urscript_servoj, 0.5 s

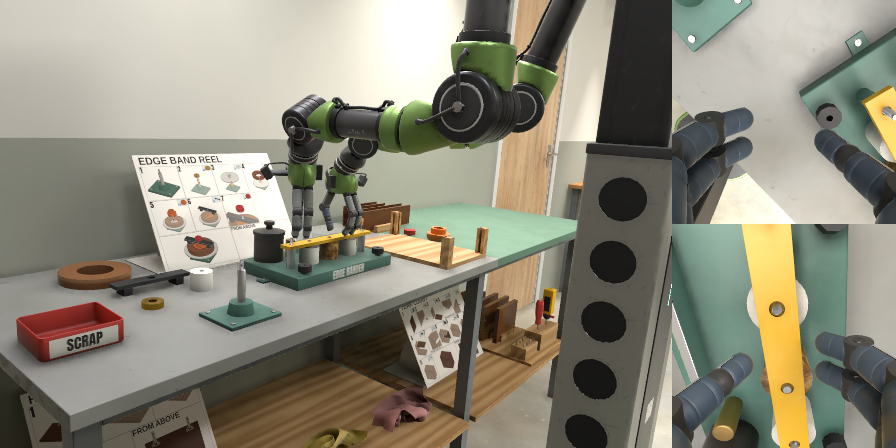R joints -24 11 72 -22 -47 -146, 555 -48 108, 0 -1 -100, -100 2 0, 44, tips 0 -31 145, 12 30 146, -12 30 146. L joints 1 -7 99 28 -62 133, 471 179 149, 0 0 -100, 77 -64 0, 44, tips 0 31 145, 12 -30 147, -12 -30 146. Torso joints 837. Base. Camera -314 972 380, 64 -74 -19, -75 -66 5
servoj([-0.4126, 0.1843, 1.2485, -0.3824, -0.8237, -2.5414]) # right
rq_move(167) # right
set_thumb([0.000, -0.031, 0.145]) # right
set_index([0.012, 0.030, 0.146]) # right
set_middle([-0.012, 0.030, 0.146]) # right
servoj([0.0100, -0.1253, 1.7208, 0.4950, -1.0781, 2.3130]) # left
rq_move(167) # left
set_thumb([0.000, 0.031, 0.145]) # left
set_index([0.012, -0.030, 0.147]) # left
set_middle([-0.012, -0.030, 0.146]) # left
set_torso([0.837])
set_base([0.000, 0.000, 0.0000])

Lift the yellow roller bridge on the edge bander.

servoj([-0.4111, 0.2033, 1.1588, -0.3906, -0.7489, -2.5280]) # right
rq_move(166) # right
rq_move(168) # left
set_index([0.012, -0.029, 0.147]) # left
set_base([0.000, 0.000, 0.0002])
